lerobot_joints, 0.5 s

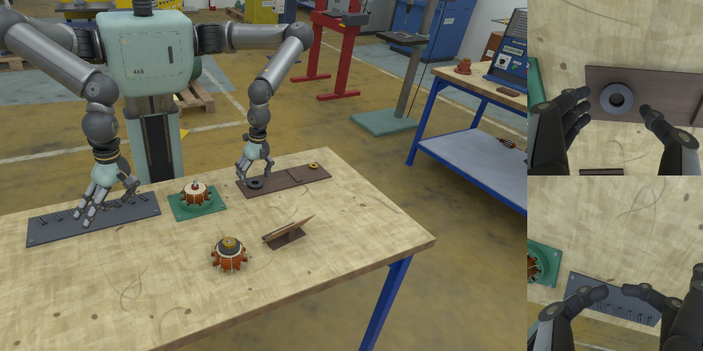R joints 117 25 -130 86 -64 26 -148, 604 -209 156, 0 0 -100, 44 -90 0, 15, tips 0 -17 129, 23 103 129, 0 15 130, -23 103 129. L joints 106 45 -124 112 -64 2 63, 482 247 51, 1 -2 -100, 0 100 -2, 71, tips 0 45 145, 23 -44 147, 0 -44 147, -23 -44 147. Torso joints 751. Base. Camera 1402 -196 771, -73 38 -57, 43 90 5
{"right_j1.pos": 117.4, "right_j2.pos": 25.0, "right_j3.pos": -130.3, "right_j4.pos": 86.0, "right_j5.pos": -64.0, "right_j6.pos": 26.3, "right_j7.pos": -147.8, "right_grip.pos": 12, "right_thumb_x.pos": 0.0, "right_thumb_y.pos": -17.4, "right_thumb_z.pos": 128.5, "right_index_x.pos": 23.0, "right_index_y.pos": 102.9, "right_index_z.pos": 128.7, "right_middle_x.pos": 0.0, "right_middle_y.pos": 15.5, "right_middle_z.pos": 130.4, "right_ring_x.pos": -23.0, "right_ring_y.pos": 102.7, "right_ring_z.pos": 129.2, "left_j1.pos": 105.6, "left_j2.pos": 45.5, "left_j3.pos": -123.6, "left_j4.pos": 111.7, "left_j5.pos": -63.9, "left_j6.pos": 2.2, "left_j7.pos": 63.3, "left_grip.pos": 57, "left_thumb_x.pos": 0.0, "left_thumb_y.pos": 45.2, "left_thumb_z.pos": 144.6, "left_index_x.pos": 23.0, "left_index_y.pos": -43.6, "left_index_z.pos": 146.6, "left_middle_x.pos": 0.0, "left_middle_y.pos": -43.9, "left_middle_z.pos": 146.8, "left_ring_x.pos": -23.0, "left_ring_y.pos": -43.9, "left_ring_z.pos": 146.6, "t1.pos": 750.7, "forward.pos": 0.0, "left.pos": 0.0, "turn_left.pos": 0.0}

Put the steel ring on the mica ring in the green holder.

{"right_j1.pos": 117.4, "right_j2.pos": 25.0, "right_j3.pos": -130.2, "right_j4.pos": 86.1, "right_j5.pos": -64.0, "right_j6.pos": 26.3, "right_j7.pos": -147.8, "right_grip.pos": 12, "right_thumb_x.pos": 0.0, "right_thumb_y.pos": -17.3, "right_thumb_z.pos": 128.6, "right_index_x.pos": 23.0, "right_index_y.pos": 102.8, "right_index_z.pos": 128.8, "right_middle_x.pos": 0.0, "right_middle_y.pos": 15.6, "right_middle_z.pos": 130.3, "right_ring_x.pos": -23.0, "right_ring_y.pos": 102.7, "right_ring_z.pos": 129.4, "left_j1.pos": 102.2, "left_j2.pos": 44.7, "left_j3.pos": -124.1, "left_j4.pos": 109.9, "left_j5.pos": -61.7, "left_j6.pos": -0.1, "left_j7.pos": 62.3, "left_grip.pos": 49, "left_thumb_x.pos": 0.0, "left_thumb_y.pos": 40.2, "left_thumb_z.pos": 144.6, "left_index_x.pos": 23.0, "left_index_y.pos": -38.6, "left_index_z.pos": 146.6, "left_middle_x.pos": 0.0, "left_middle_y.pos": -38.8, "left_middle_z.pos": 146.8, "left_ring_x.pos": -23.0, "left_ring_y.pos": -38.9, "left_ring_z.pos": 146.6, "t1.pos": 750.8, "forward.pos": 0.1, "left.pos": 0.1, "turn_left.pos": 0.0}
